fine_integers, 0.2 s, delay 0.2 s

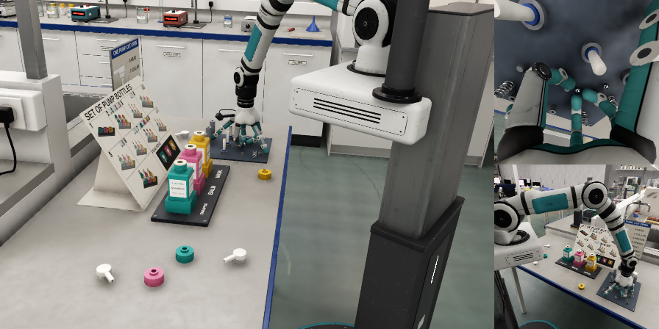R 608 -195 4, 0 0 -100, 14 -99 0, 19, tips 0 -17 133, 113 -37 129, 10 14 132, -10 14 132, -113 -36 129. Base. Camera -357 1007 633, 56 -71 -42, -77 -63 4
60804,-19545,373,31316,2247,-56,1884,0,-1722,13253,11272,-3697,12900,1023,1423,13244,-1047,1403,13203,-11255,-3646,12924,0,0,0

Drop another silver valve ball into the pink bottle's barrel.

60779,-19480,-428,31310,2244,-28,1512,0,-1426,13275,11198,-3645,12961,885,1200,13275,-892,1185,13272,-11228,-3597,12948,-13,8,0
